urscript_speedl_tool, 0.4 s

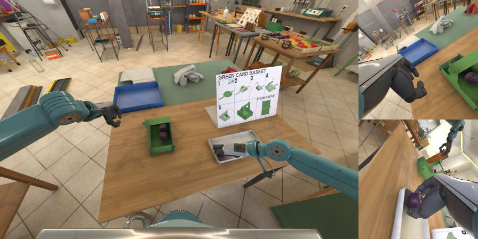R 205 535 266, -14 93 34, -96 -21 16, 43, tips 15 16 125, 21 74 125, 4 75 126. L -259 396 346, 27 96 6, 21 0 -98, 7, tips 17 -31 107, 18 -63 108, 6 -44 75. Base. Head 0 48. Camera 1389, 0 74 67, 100 0 0

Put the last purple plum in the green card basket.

speedl(in_tool([-0.006, 0.006, -0.034, 0.00, 0.00, 0.00]), a=5) # right
rq_move(187) # right
set_thumb([-0.001, 0.015, -0.002]) # right
set_index([0.001, -0.013, -0.002]) # right
set_middle([0.000, -0.012, -0.002]) # right
speedl(in_tool([0.000, 0.000, 0.000, 0.00, 0.00, 0.00]), a=5) # left
rq_move(238) # left
set_thumb([0.000, 0.000, 0.000]) # left
set_index([0.000, 0.000, 0.000]) # left
set_middle([0.000, 0.000, 0.000]) # left
set_base([0.000, 0.000, 0.000])
set_head([0.00, 0.00])
